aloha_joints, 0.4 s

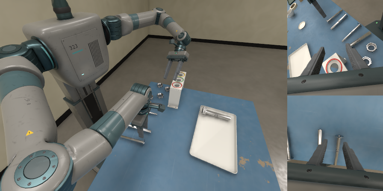R joints 82 25 -99 120 -103 83 -94, 461 -51 110, -1 0 -100, 20 -98 0, 47. L joints 83 84 -97 121 -53 53 -93, 439 298 223, 4 -74 -68, -93 23 -30, 63. Torso joints 817. Base. Camera 681 -342 690, -42 60 -68, 84 54 -4
[1.451, 1.468, -1.687, 2.113, -0.932, 0.923, -1.622, 0.49, 1.424, 0.428, -1.731, 2.098, -1.797, 1.446, -1.649, 0.36, 0.817, 0.000, 0.000, 0.000]

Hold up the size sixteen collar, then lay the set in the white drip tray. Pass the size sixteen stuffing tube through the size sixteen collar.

[1.334, 1.675, -1.802, 2.036, -0.694, 0.955, -1.913, 0.49, 1.410, 0.445, -1.744, 2.098, -1.816, 1.435, -1.673, 0.36, 0.813, 0.000, 0.000, 0.000]
